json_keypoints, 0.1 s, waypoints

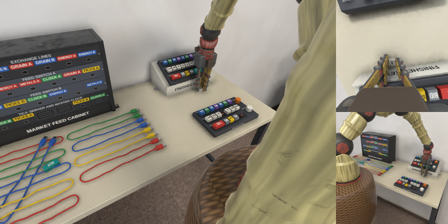R 698 -147 26, 0 1 -100, -12 99 1, 21. Base. Camera -57 274 570, 72 -24 -65, -29 -96 3
{"arm": {"points": [698.1, -148.1, 145.9, 700.6, -167.9, 25.8, 695.5, -126.8, 26.1]}, "base": [0.0, 0.0, 0.000]}

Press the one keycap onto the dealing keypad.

{"arm": {"points": [698.5, -147.8, 147.5, 700.4, -165.9, 27.4, 695.5, -128.7, 27.6]}, "base": [0.3, -0.7, 0.001]}
